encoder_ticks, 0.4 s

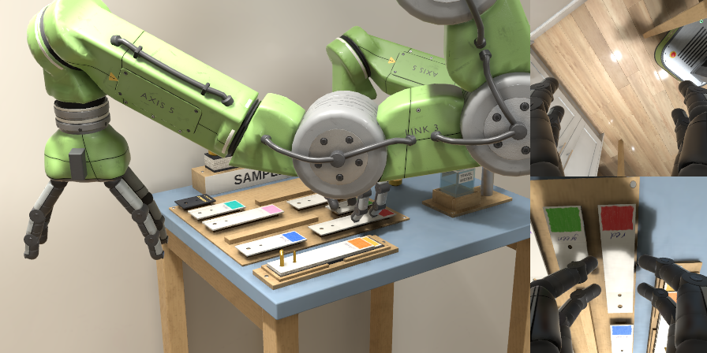R joints -11 -53 86 71 131 133 -13, 367 -141 881, -1 0 -100, -91 41 1, 44, tips 18 -30 147, 18 30 147, -18 30 147, -18 -30 147. L joints 26 -25 91 52 116 158 122, 442 350 987, 6 -6 -100, -83 -56 -2, 126, tips 18 74 147, 18 -74 147, -18 -74 147, -18 74 147. Torso joints 726. Base. Camera -223 914 1368, 56 -76 -34, -81 -58 -3
1922,1445,3030,2861,3542,3558,1896,44,18,-30,147,18,30,147,-18,30,147,-18,-30,147,2340,1764,3087,2640,3369,3847,3437,126,18,74,147,18,-74,147,-18,-74,147,-18,74,147,726,0,0,2048

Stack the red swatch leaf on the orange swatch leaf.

1919,1459,3003,2862,3557,3535,1913,44,18,-30,147,18,30,147,-18,30,147,-18,-29,147,2340,1765,3086,2639,3369,3847,3437,126,18,74,147,18,-74,147,-18,-74,147,-18,74,147,726,0,0,2048
